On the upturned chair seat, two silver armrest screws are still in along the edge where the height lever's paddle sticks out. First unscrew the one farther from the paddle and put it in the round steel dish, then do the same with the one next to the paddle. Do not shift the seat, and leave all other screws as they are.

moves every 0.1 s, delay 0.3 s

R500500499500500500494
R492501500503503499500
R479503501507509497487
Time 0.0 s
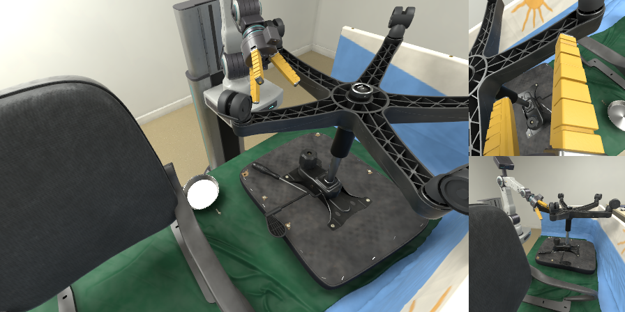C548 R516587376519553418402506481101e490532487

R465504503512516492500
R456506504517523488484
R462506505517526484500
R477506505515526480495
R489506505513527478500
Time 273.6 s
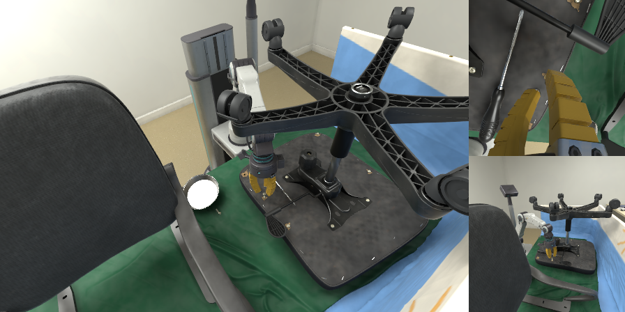C548 R512676362503599484461486409023e499604436

R499510498
R499511498
R500510498
R500508498
R500506499
R499505499501500500500
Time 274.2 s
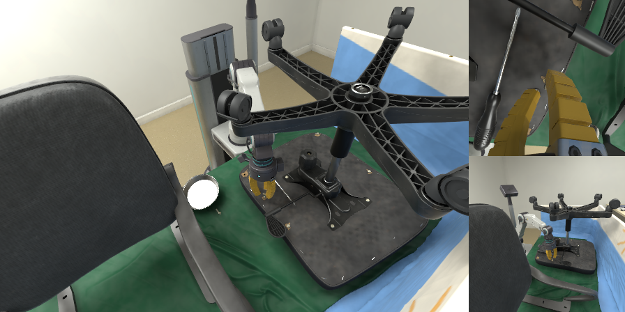C548 R511680361503599484461486409023e499605435

hold
R500501500
hold
R500500500500500500477
hold
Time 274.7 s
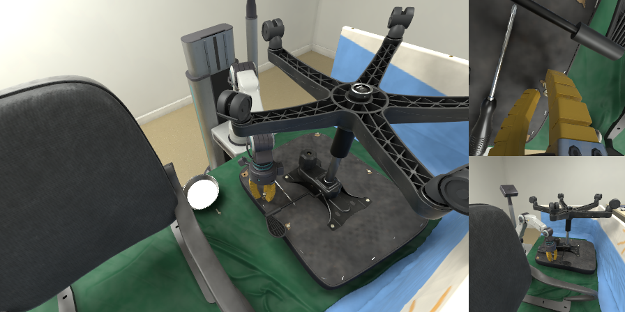C548 R511683361502599485461487409023e500606433

hold
hold
hold
hold
hold
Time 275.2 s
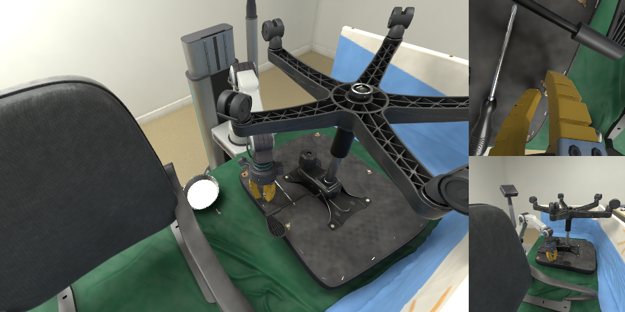C548 R511683361502599485461487409016e500606433

hold
R499498502
R499495502
R500492500
R500490499
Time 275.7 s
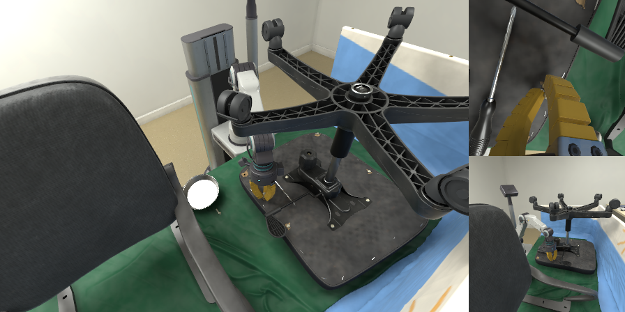C548 R511683360502599485461487409006e500606433

R500487500
R500482500
R500484500
hold
hold
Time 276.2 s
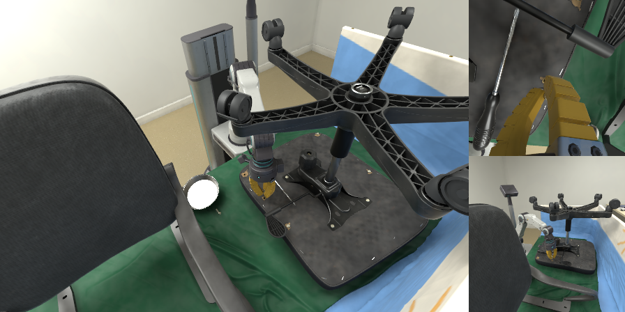C548 R511678361502599485461487409004e499605434

hold
R489493501497503499500
R477487504495507499500
R465489508495512498500
R457496510496515499500
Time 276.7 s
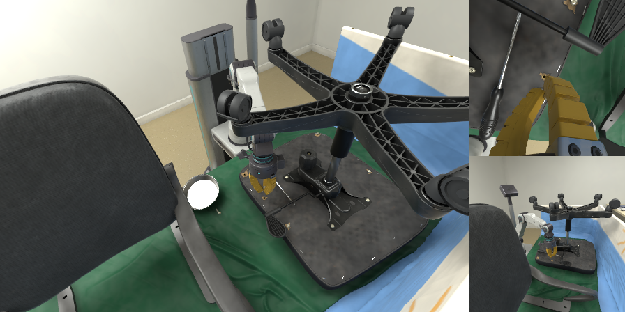C548 R511674361502599485461487409004e499605435

R454501511497517498500
R454502511497518498500
R454503511497518499500
R454503512498518499500
R455503512498518499500
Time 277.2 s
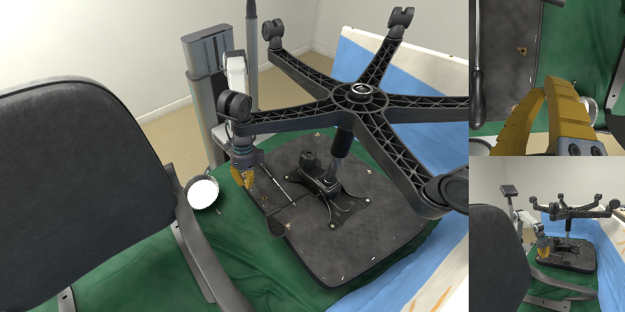C548 R493671366500597476441481421004e493599446

R455504511497518499500
R454508511497517499500
R455513510498517499500
R461519508499514500500
R469523506499509500500
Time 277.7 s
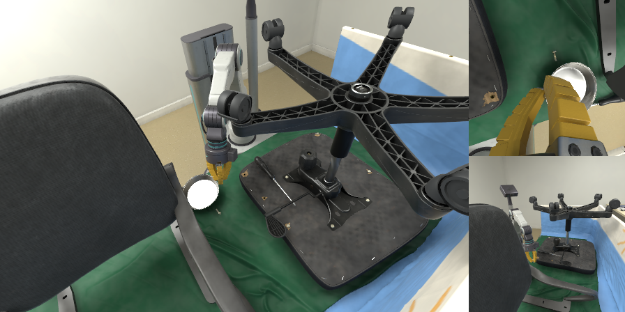C548 R470673373494596472418479447004e487597453

R478521504500506501500
R485515503500504500500
R492508501
R497502500
hold
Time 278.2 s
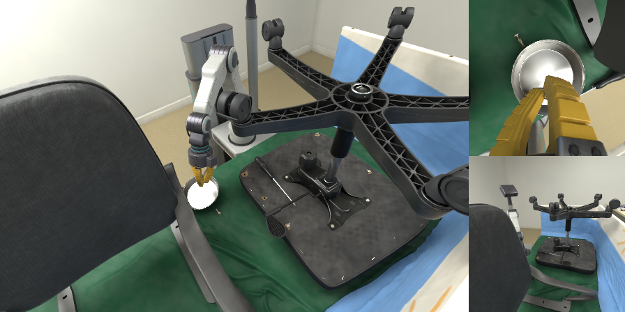C548 R453682378489595471408479466004e482598452

hold
hold
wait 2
R502500499
hold
hold
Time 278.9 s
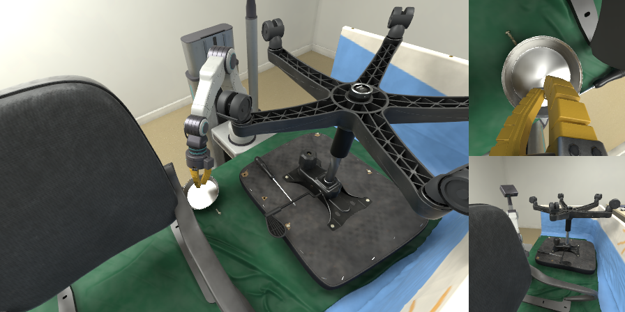C548 R451684378488595472408479468004e481598451

hold
R500506500
R500512500
R500516500
R500517500
R500516500
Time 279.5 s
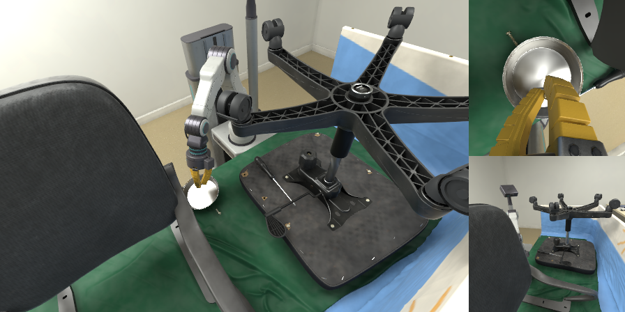C548 R451685378488595472408479468004e481598451

R500513499
R501510500
R501507500500500500518
hold
hold
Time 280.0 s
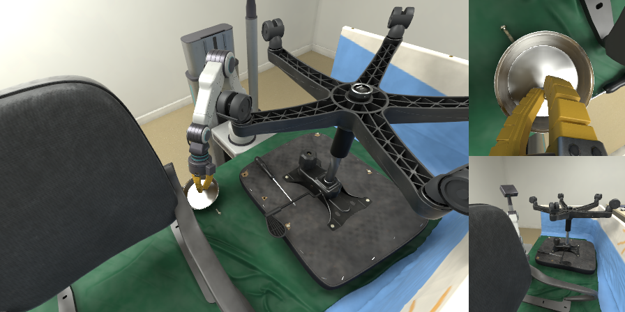C548 R451693378488595472408479468004e479600447

hold
hold
hold
hold
hold
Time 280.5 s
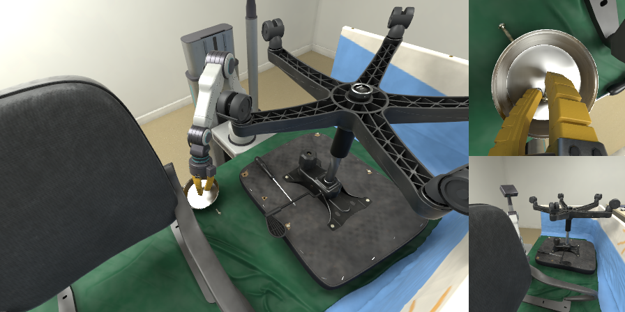C548 R451695378488595472408479468021e479600446

hold
R501488501500502499500
R502474503500506498505
R508462505499515495500
R516458506499525491511
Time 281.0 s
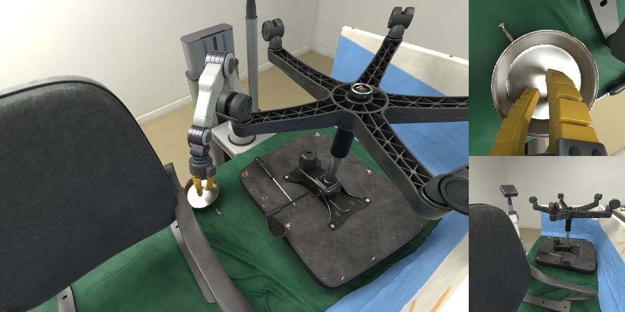C548 R451695378488595472408479468025e479600446

R526467507499536487500
R534480507500544485505
R537487507501547484500
R538487507502548485505
R539487507503547486500
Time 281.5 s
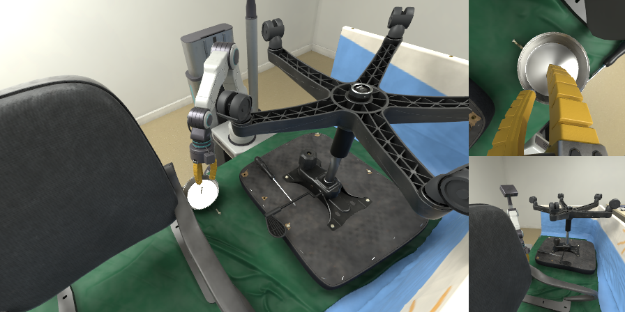C548 R458677381491596473400491505038e484596456

R539488506503547487503
R539490507504547488500
R539494510504546490500
R540498512505546491503
R540501513505547492500
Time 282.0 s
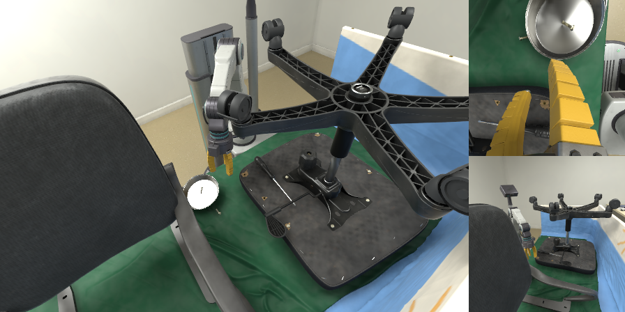C548 R477670384497598481442514580054e489595460

R540501513505547493500
R539501513506546495500
R538502513506545496504
R534506512505541497500
R529509510505536499500
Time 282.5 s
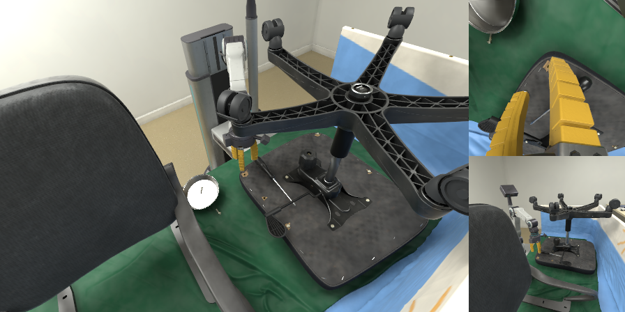C548 R497668390501599489527510596058e493594461

R521513507504527500500
R513514504503518500500
R505510502502509500500
hold
R500501499500500500500
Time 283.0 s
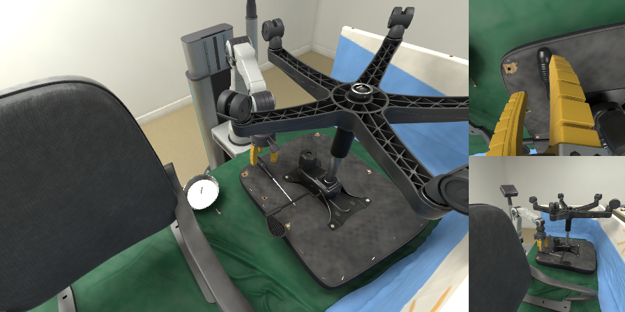C548 R514671395500600498583501556063e497595459

hold
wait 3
R499500500
hold
hold
hold
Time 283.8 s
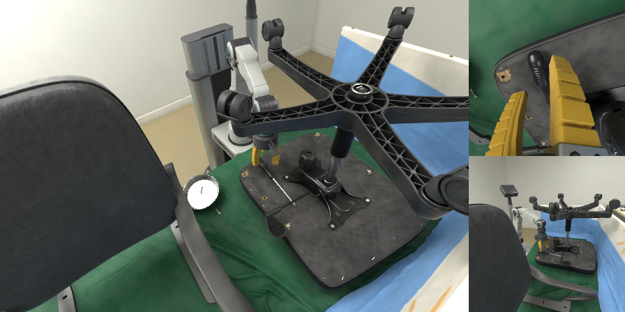C548 R515674396500600499587500550063e498595458

R499506499
R499511500
R499515501
R500516500
R500515500
R499513500
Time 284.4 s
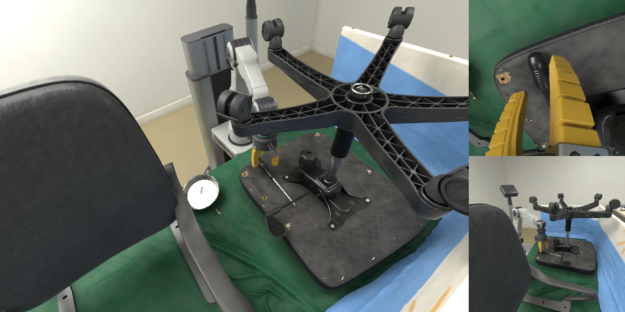C548 R515676396500600500587500550063e498596457

R499509500
R500506500
hold
hold
R500500500500500500460
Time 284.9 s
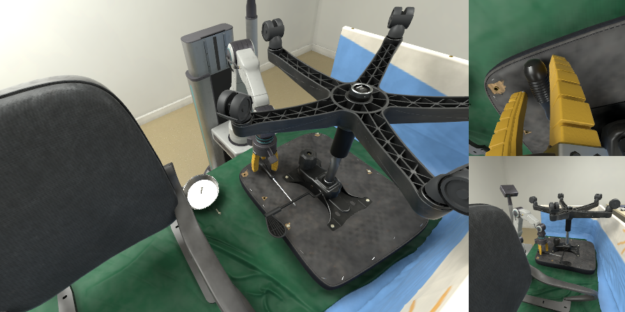C548 R515684396500600500587500550063e499596455

R499500500500500500460
R499500499500500500460
R500500499
hold
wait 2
R500500500500500500460
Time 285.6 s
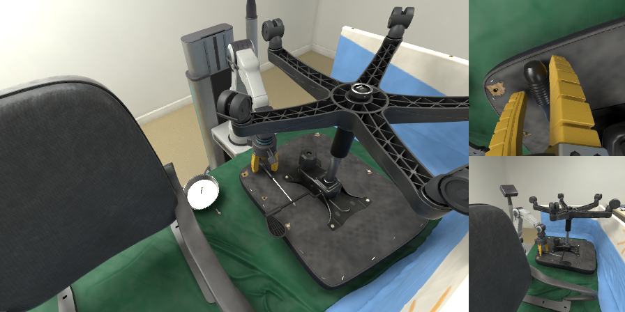C548 R515684396500600499587500550063e499596455

R500500500500500500460
R500500500500500500460
R500500499500500500490
R500500499500500500490
R500500499500500500490
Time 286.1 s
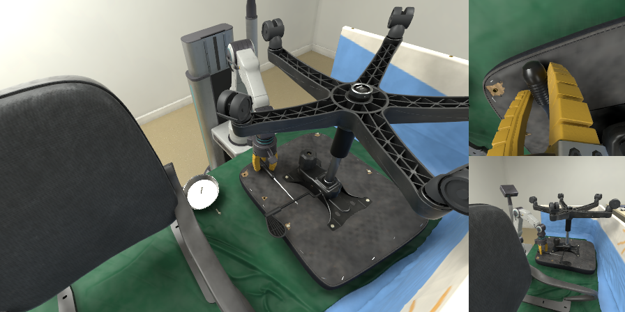C548 R515684397500600499587500549041e499596455

R500500500500500500490
R500501500500500500490
hold
hold
hold
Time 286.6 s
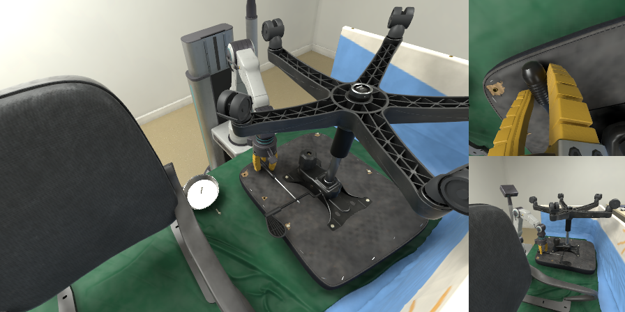C548 R515684396500600499587500549040e499596455

hold
R494494507501501500500
R489484514500502500500
R489467512494502498500
R493453505490500497500
R495449498488494497500
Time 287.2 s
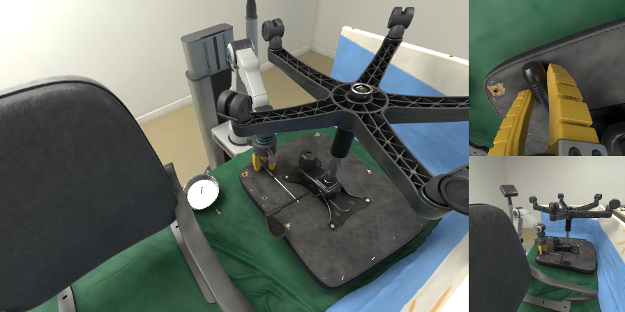C548 R514683398500600500587500549039e498596457

R496452493489489499500
R497460490490486500500
R498469489490484501500
R499479490490483502500
R501486491491484503500
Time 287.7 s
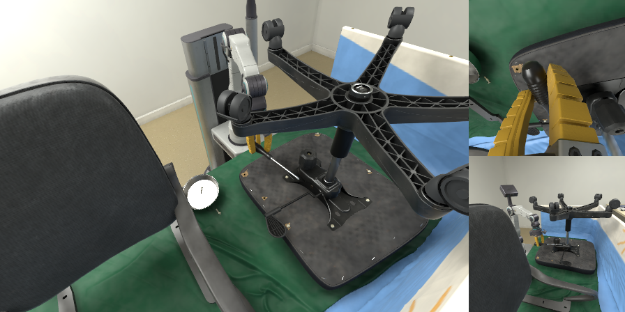C548 R510660400504598483584506554039e493593475

R502491492491484503500
R503494492490484503500
R503495493490484504500
R503495493491484505500
R503494493491484505500
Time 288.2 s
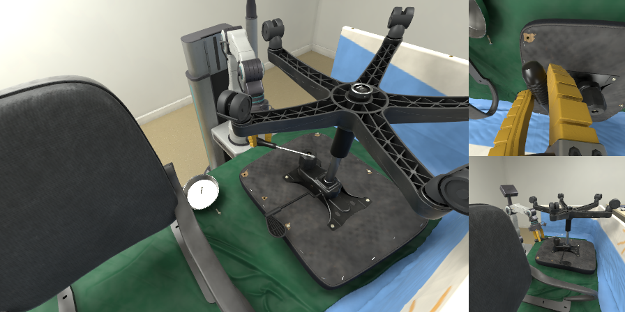C548 R510649395507594468563521575039e492593480

R503494493490485505500
R503495493490485505500
R503495492490485506500
R503495493490486506500
R503495493490486507500
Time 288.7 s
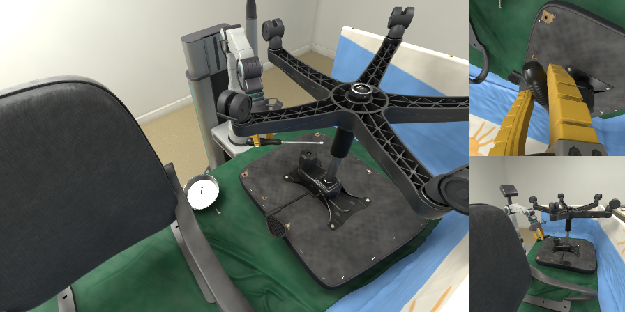C548 R511646392510588454535540584039e491593485

R503495493490486507500
R503494492490486508500
R503494493490486508500
R503495493489487508500
R503495493489487508500
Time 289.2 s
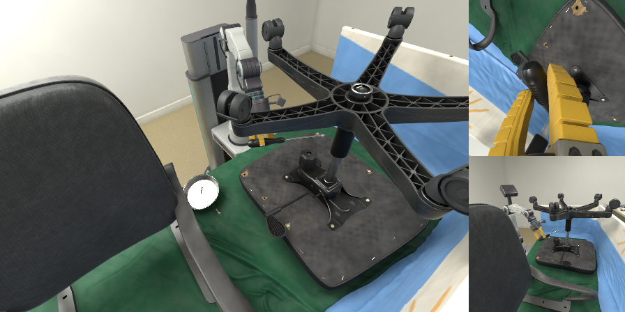C548 R512644388513580442505558581039e490593488

R503495493490488509500
R503495493489488509500
R503495493489488510500
R503494493489489510500
R503494492489489510500
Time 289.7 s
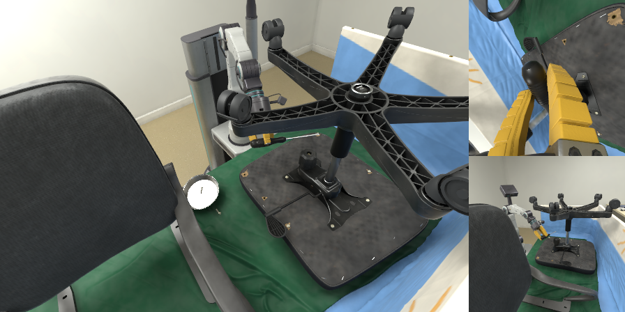C548 R513641385515571432478570568039e490594491

R503495492489489511500
R503495493489490511500
R503494493489490511500
R503495493489491511500
R503495493488491512500
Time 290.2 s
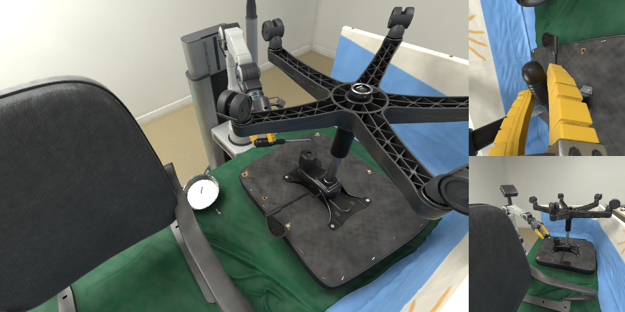C548 R515638381518560422451574546039e489594493

R502495493488491512500
R502494493488492512500
R503495492488493512500
R503495492488493513500
R503495493489493513500
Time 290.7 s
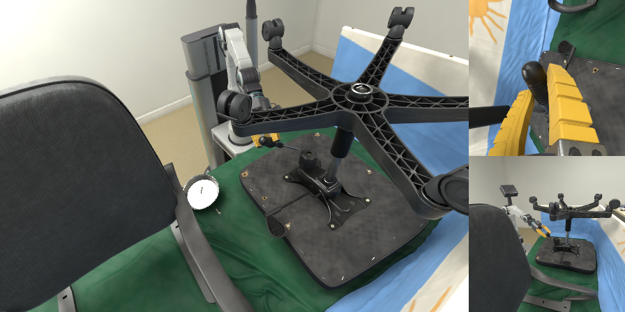C548 R516635377520546413426565517039e489594493

R503494493488494513500
R502495493488495513500
R503496493488495513500
R504497494487495512500
R506500494485496511500
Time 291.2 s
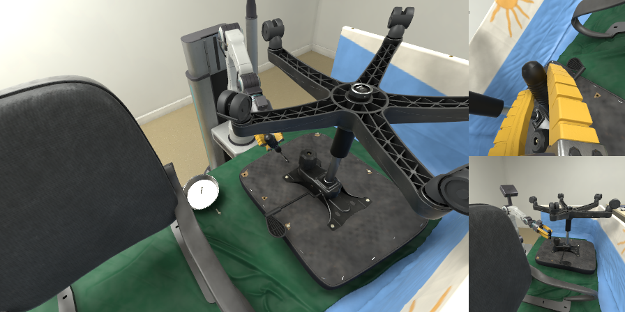C548 R517631373522532408411545494039e489594492

R508502495484496510500
R510504495484496509500
R511505496484497507500
R509506497485498506500
R508505498487498505500
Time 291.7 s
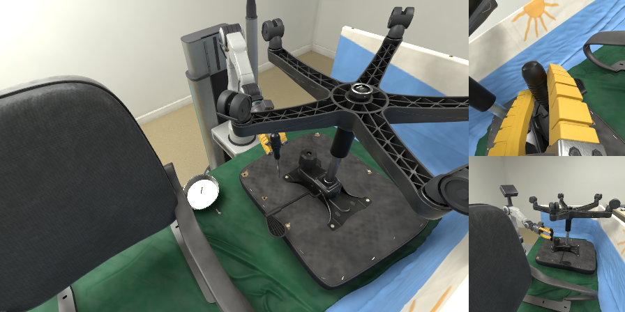C548 R520631370524513404404519478039e490593486

R506503499491499503500
R504502499494499502500
hold
R501500499499500500500
hold
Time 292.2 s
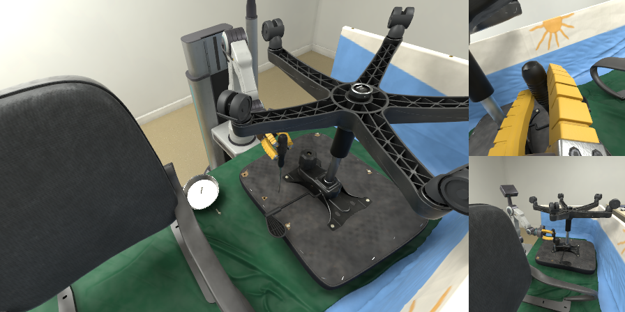C548 R524633369528493404404502472039e494593474

hold
R499501499
R498502498
R497503498501501498500
R496503497501501497500
R496503497501501497500
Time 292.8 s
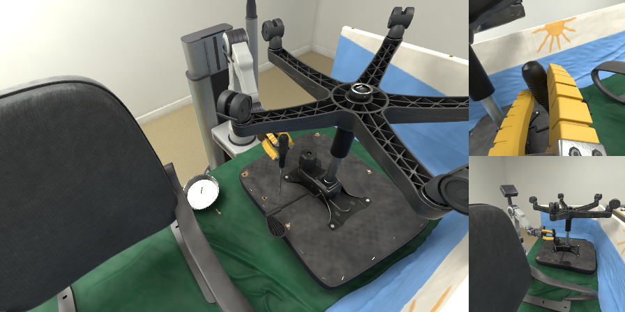C548 R525633369528490405404500472039e494593472

R497503498
R499502499
R500502499
hold
R500502500
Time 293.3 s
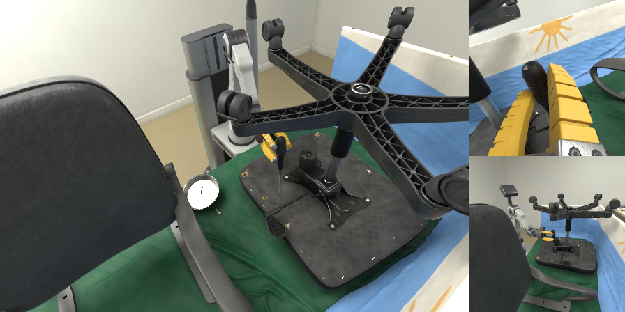C548 R523635368527490404404504473039e494593471

hold
R500501499
R500501499
R500501499
R500502499
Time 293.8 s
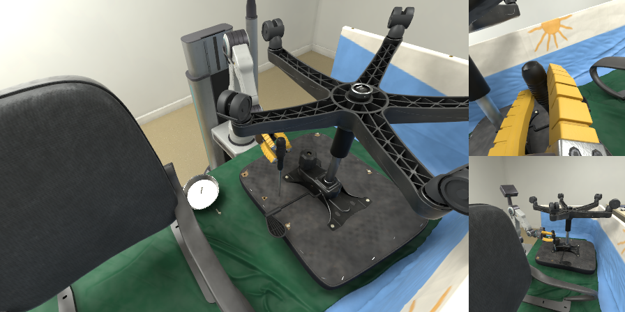C548 R523636368527490404404504473039e495593470

hold
R500502499
hold
R500502500
hold
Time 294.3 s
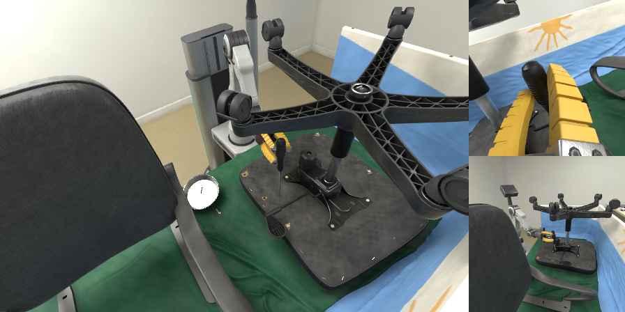C548 R523636368527490404404504473039e495593469

R500502499
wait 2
R499503498
R497505497
R496506496502501501500
R495507496505502504500
